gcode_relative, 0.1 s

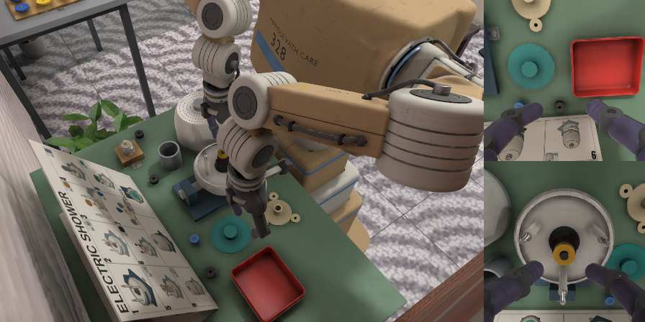R 297 -3 170, 0 0 -100, 1 100 0, 37, tips 0 -27 146, 0 27 146. L 370 201 185, 0 0 -100, 0 100 0, 39, tips 0 28 146, 0 -27 147. Base. Camera 565 477 831, -33 -49 -80, -83 56 0

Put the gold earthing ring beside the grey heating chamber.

T1 G91 G1 X0.4 Y0.1 Z-9.6 A0.0 B0.0 C0.0 S37.9
T2 G91 G1 X0.0 Y0.0 Z0.0 A0.0 B0.0 C0.0 S38.7
